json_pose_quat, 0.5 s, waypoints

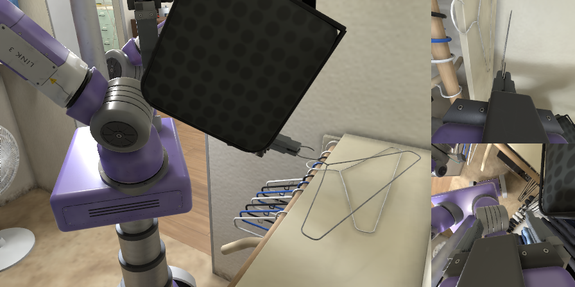R 93 -231 1335, 0 0 -100, 0 -100 0, 94. L 417 -127 1054, 68 -72 -12, 3 -13 99, 5. Camera 85 -827 1458, 17 88 -45, 98 -21 -4
{"right": {"position": [0.093, -0.231, 1.335], "rotation": [0.000, -1.000, 0.000, 0.000], "gripper": 0.094}, "left": {"position": [0.417, -0.127, 1.054], "rotation": [0.610, 0.703, 0.254, 0.265], "gripper": 0.005}}

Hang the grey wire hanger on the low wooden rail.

{"left": {"position": [0.433, -0.090, 1.120], "rotation": [0.557, 0.826, 0.048, 0.079], "gripper": 0.000}}
